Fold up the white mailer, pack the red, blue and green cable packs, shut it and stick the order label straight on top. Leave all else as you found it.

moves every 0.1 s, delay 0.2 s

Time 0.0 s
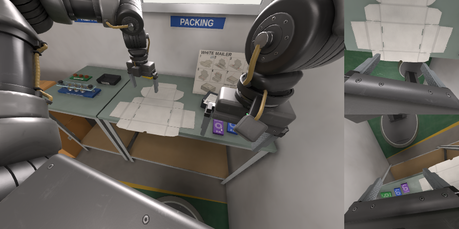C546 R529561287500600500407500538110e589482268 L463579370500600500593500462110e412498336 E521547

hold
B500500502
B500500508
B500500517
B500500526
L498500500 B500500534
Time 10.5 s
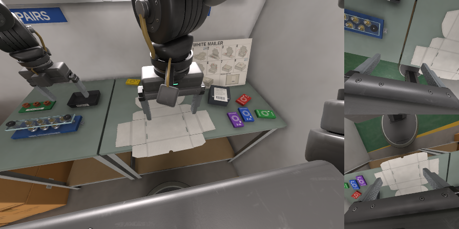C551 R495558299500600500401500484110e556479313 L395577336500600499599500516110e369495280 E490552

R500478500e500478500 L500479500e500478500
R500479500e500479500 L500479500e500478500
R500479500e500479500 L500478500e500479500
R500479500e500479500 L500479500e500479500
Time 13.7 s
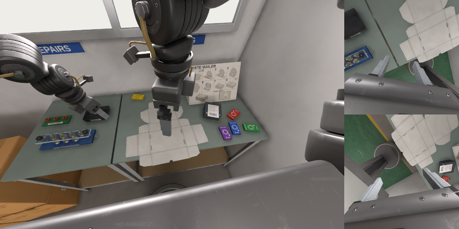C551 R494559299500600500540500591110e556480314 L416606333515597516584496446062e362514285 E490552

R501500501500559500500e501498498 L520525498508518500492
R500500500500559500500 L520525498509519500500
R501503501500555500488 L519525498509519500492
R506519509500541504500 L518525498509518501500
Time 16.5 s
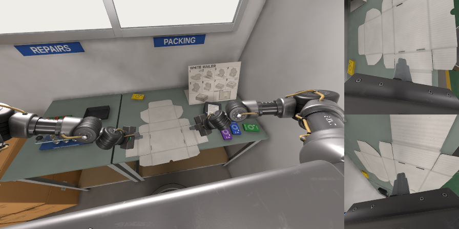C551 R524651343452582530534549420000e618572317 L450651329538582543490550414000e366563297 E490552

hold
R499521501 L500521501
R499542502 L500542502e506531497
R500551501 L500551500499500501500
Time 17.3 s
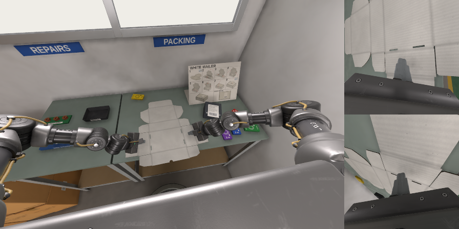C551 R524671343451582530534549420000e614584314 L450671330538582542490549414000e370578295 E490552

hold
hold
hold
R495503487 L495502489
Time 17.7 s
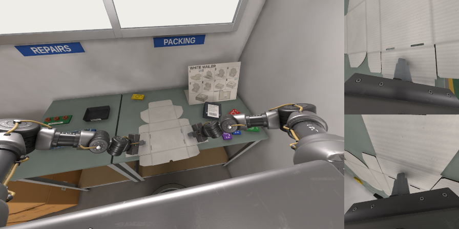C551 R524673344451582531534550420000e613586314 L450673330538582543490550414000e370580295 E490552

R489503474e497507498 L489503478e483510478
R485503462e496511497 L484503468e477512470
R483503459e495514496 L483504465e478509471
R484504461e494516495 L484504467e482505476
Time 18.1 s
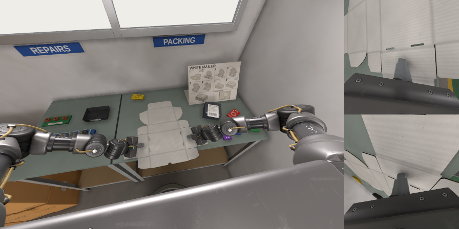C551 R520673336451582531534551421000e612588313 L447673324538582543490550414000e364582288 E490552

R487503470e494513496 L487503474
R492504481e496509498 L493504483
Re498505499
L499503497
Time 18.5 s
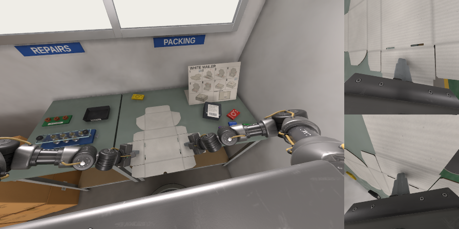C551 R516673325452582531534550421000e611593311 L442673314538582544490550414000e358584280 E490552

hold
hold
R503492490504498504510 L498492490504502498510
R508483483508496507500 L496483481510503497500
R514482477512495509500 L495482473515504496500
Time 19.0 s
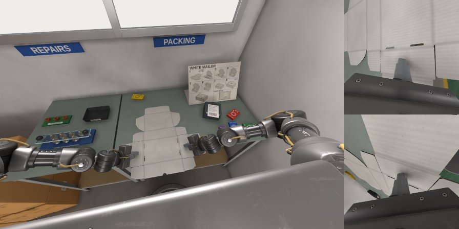C551 R516672323450581532534552422001e613593309 L441673312539581544490552415000e357584277 E490552

R516488475515495511504 L494488471518505495514
R518494475517495511500 L493494471519505495500
R518496477517495511505 L492496472519505495505
R517496477517495511500e516507464 L492496472519505495500
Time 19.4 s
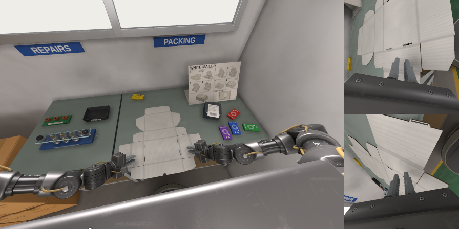C551 R522667314438566542531570436014e625598292 L439668302547566558489570429014e349591257 E490552

R518496476517495511505e512505469 L492496472520505495505
R517496475517495511500e509505472 L493496471520504495500
R516497476517495511506e506506475 L494496472520504495506
R513501477517495511500e500511479 L496500474519505495500
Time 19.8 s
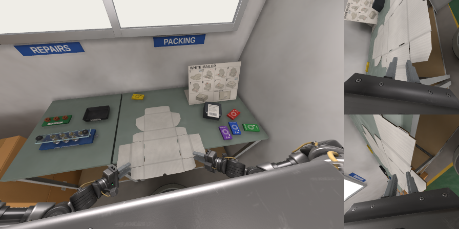C551 R529666304426545550524587456024e631599278 L436666290556546569490587451024e348596242 E490552

R511504479516495511505 L498504477519505495505
R506510481516495511500 L501510480519505495500
R502515482516495511505 L504515483519505495505
R496520484516495511500 L508520487519505495500
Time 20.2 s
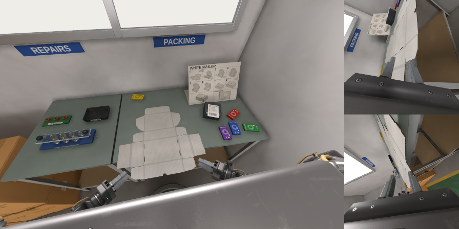C551 R533668295417522552512597479035e629605270 L434668280563522574494597476035e352604234 E490552

R494522487515495510500 L510522490517505496500e534538481
R495515492510497507500 L508516493511503497500
R498506497
R500501500
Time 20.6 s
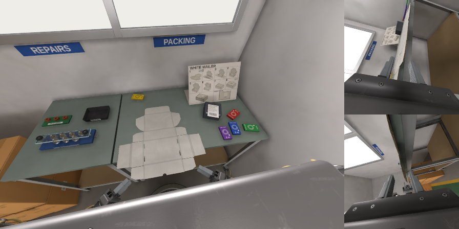C551 R531675290413500549500600500040e619618263 L438675275569501573500600499040e364617228 E490552

hold
hold
R484500508500500499494 L511500513500500501494
R470501514500500499490 L522500524501500501490
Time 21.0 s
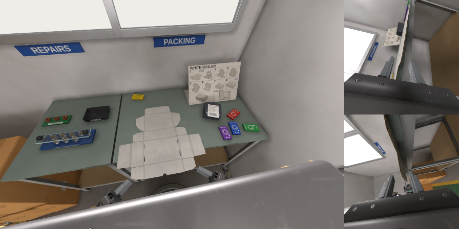C551 R531675290413500549500600500040e619618263 L438675275569500573500600499040e364618227 E490552

R467500516 L524500527
R477501512 L518501520
R488500507 L510500511
hold
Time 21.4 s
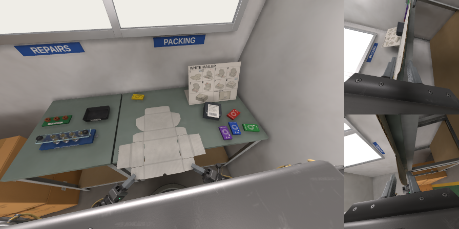C551 R521676295413500549500600500030e614621267 L446676284569500573499600500030e368621232 E490552

hold
R500500500500500500470 L499500499500500500470
hold
hold
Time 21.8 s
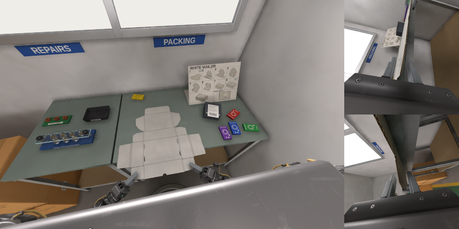C551 R519676296413500549500600500030e613622268 L447675285569500573499600500028e368621234 E490552

L500500500
hold
hold
hold
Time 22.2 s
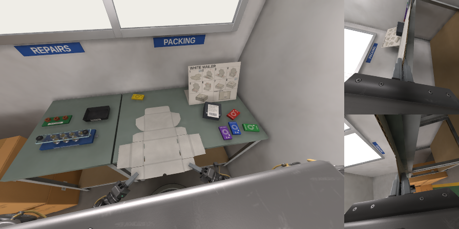C551 R519675296413500549500600500002e613622268 L447675285569500573499600501002e368621234 E490552

hold
R500497501493500495500 L500497501492500502500
R500494501486500491500e519478520 L500494501484501504500
R500491502482499488500 L500491502480501505500
R499492502482498488500 L500492502479502505500
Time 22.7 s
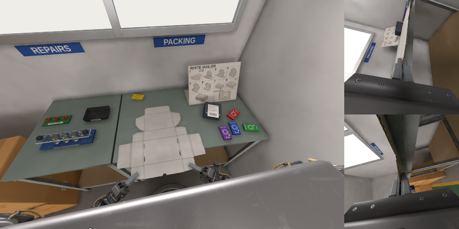C551 R519674297413509549506599491002e617618271 L447674286568509572497599490002e363616236 E490552

R499492502483497489500 L500492503479503505500
R499493502482497489500 L500492503480504504500e478469519
R499493503482496489500 L500492504480504504500
R499493504482495489500 L500493505480505504500
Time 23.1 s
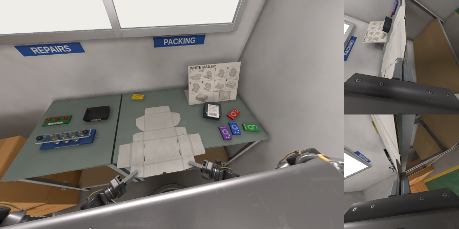C551 R519671298416533542521592468002e624607279 L447671287568534565489592463002e354605241 E490552

R498494505482495490500 L500493506480506504500
R498494505482494490500 L500493506480506503500
R498495506482494491500 L501494506480506502500
R498496506481494492500 L500495507480505501500
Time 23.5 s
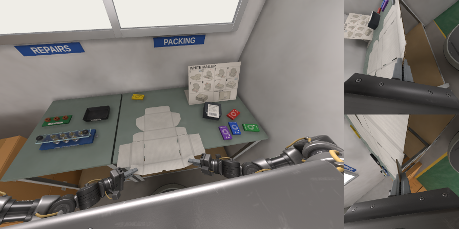C551 R518668299420554527535578448002e627597288 L446668289569554549481578441002e348593250 E490552

R498497506480498496500 L499496506480502497500
R499499505480502500500 L499498505481497493500e499485518
R500500504480505502500e496491513 L499499504482495491500
R500500503480506502500e496492512 L500499504482494491500
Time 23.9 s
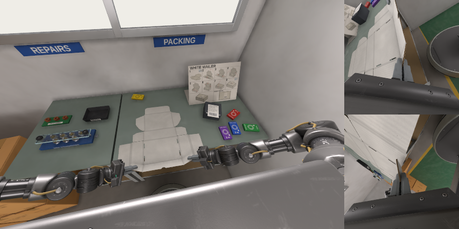C551 R518666301423563510540560431002e626590297 L446666291571563532481560422002e347585258 E490552

R500500504480507502500 L500499505482494492500
R499500504480507501500 L500499505482493492500
R499500504481507501500 L500499505482493493500
R499500504481507500500 L500499504482492493500
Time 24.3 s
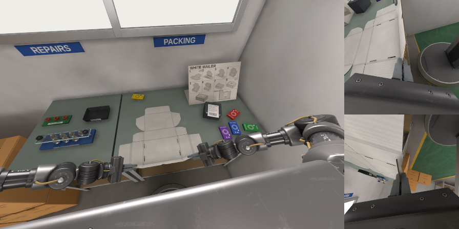C551 R518665303422563500531539413002e625587301 L446666293574563523495539408002e347582262 E490552

R499500504481508500500 L500499504482492494500
R498501504481508499500 L500499504482492494500
R498501504481508499500 L500500504482492495500
R498501505481508498500 L500500505482492495500
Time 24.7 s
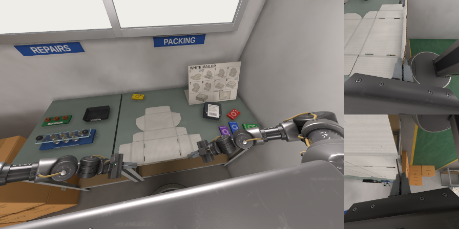C551 R518665305422562492521515403002e624586304 L445665294577562515508515401002e348581264 E490552

R498501505480507497500e492497510 L500500505481493496500e504496512
R498501506480507497500e490497512 L500500506480494496500
R498501505480506496500 L500500505480495497500
R498501505481505496500 L500501505481495497500
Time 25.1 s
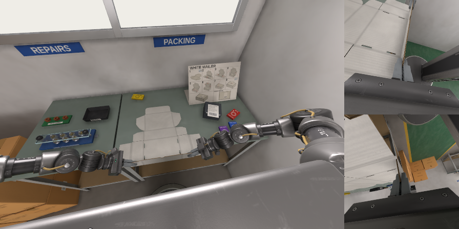C551 R518666307423562483512487402002e621585308 L445666296578562506518487402002e349580269 E490552

R498502505480505495500 L500501505480495498500
R498502505480506495500 L500501505480495499500
R498502505481506494500 L500502505480495499500
R498502505482505494500 L500502505481494500500
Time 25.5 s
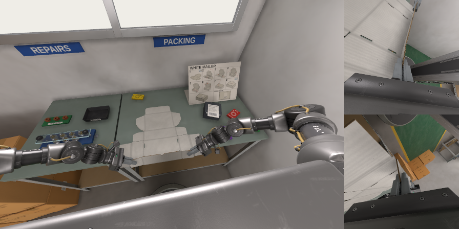C551 R518666309425560471503460408002e617585312 L445666298580560494524460411002e352579274 E490552

R498502505481505493500 L500502505480494500500
R497503504481506493500 L500502505480494501500
R497503504482506492500 L500503504480495501500e510501514
R498503504482505492500 L500503504481495502500
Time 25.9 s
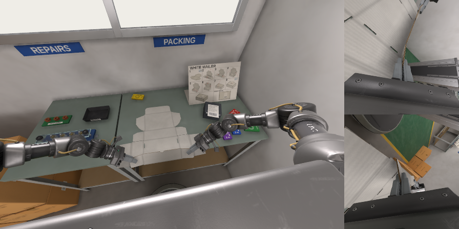C551 R517666310427557462492437422002e612586315 L445667300580557484530438428002e356581278 E490552

R498503504482505491500 L501503504481495502500
R498503504484504491500e483501511 L501503504482496503500
R498502502489502494500 L501502502488497502500
hold
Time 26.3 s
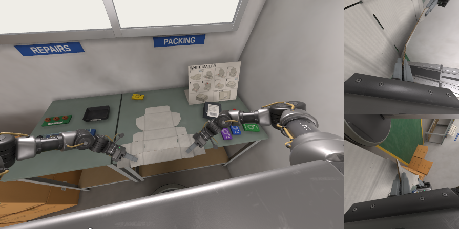C551 R517667312430554453479422441002e607587318 L445667302580554475537422449002e360582283 E490552

R499502499498500499500 L500502499
hold
L500502499498501500500
R499502499
hold
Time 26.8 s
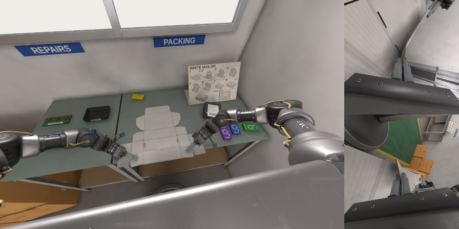C551 R517667313431554452477421443002e606587319 L444667302580554474538421452002e360582284 E490552

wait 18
R499501497506498503500 L500501497506502499500
R500500496513496506500 L500500496514504498500
R500499495517495508500 L501499495519505498500
R500499494518494509500 L501498494520506498500
R500498494519494509500 L501498494521506498500
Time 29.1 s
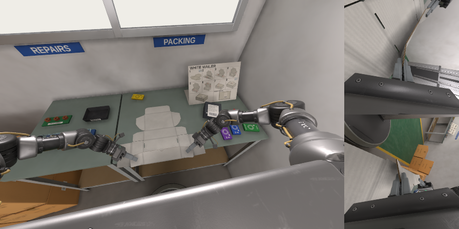C551 R517667312430556456483427434002e609586317 L444667301580555478535427442002e358581280 E490552

R500499495519494508500 L501498495520506499500
R500499496519494508500 L501499496520506499500
R500499496518493507500 L501499496520507499500e494496493
R500499496518492507500 L501499496519508499500
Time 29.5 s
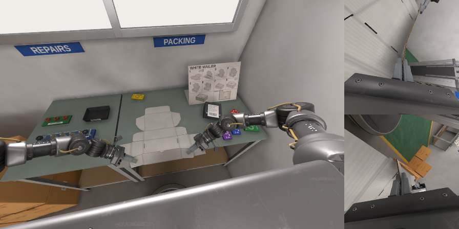C551 R517666310427558465497445416002e614585313 L445666299580558488528446421002e354580276 E490552

R500499496518491507500e505497497 L501499497519509500500
R500500496518491507500e504497498 L501499497519509500500
R500500496517491506500 L501499497518510500500
R499500497516489505500 L501499497517511500500
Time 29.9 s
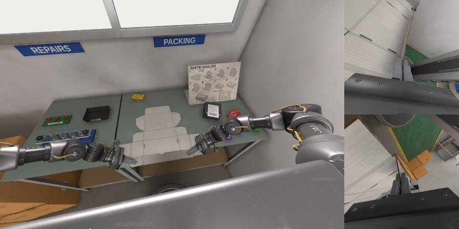C551 R518666308425560472511469406002e617584312 L445666298580559495517469406002e352579273 E490552

R499500498514488505500 L501500499515512500500
R498500501510485504500 L501500502511515500500
R498500503506482503500 L502500504507518500500
R497500505504480502500 L502500505505520500500
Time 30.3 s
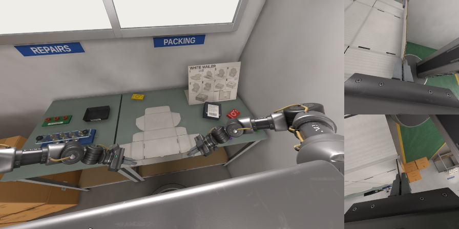C551 R518666307425561473527491404002e616583313 L445666297580560496501492400002e352578275 E490552

R496500505504479501500 L502501505504521500500
R496500504504479501500 L502500505504521501500
R496500503505480500500 L503500505505520502500
R496500503505480500500 L503500504505520502500
